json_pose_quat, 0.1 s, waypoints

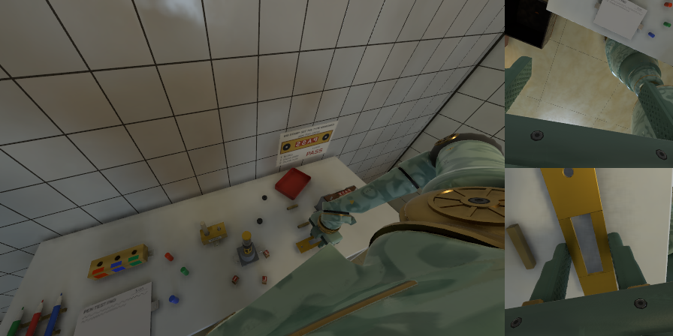R 197 -397 822, 1 -1 -100, -99 15 -1, 39. L 341 457 1450, 0 0 -100, 0 -100 0, 110. Base. Head -31 45. Camera 103 -42 1487, 60 -37 -71, -52 -85 0
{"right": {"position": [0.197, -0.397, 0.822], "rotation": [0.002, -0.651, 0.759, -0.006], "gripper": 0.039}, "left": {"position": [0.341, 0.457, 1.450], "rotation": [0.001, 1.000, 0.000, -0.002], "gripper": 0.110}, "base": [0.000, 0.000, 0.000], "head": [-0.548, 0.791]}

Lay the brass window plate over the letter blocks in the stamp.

{"right": {"position": [0.217, -0.452, 0.867], "rotation": [0.002, -0.654, 0.757, -0.006], "gripper": 0.029}, "left": {"rotation": [0.000, 1.000, 0.000, -0.001]}, "head": [-0.538, 0.792]}
